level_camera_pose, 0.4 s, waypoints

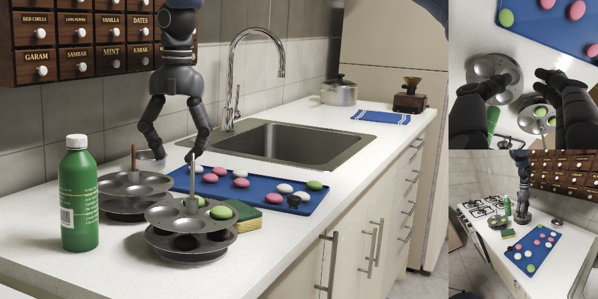R -89 276 1025, 0 100 -1, 99 0 -13, 42, tips 0 -33 176, 15 32 178, -15 31 178. Camera 1307, 1 25 97, 100 -4 0
R478569506500600499599500487042t500500500i500500500m500500500

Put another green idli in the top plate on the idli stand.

R470587538500600500599500487042
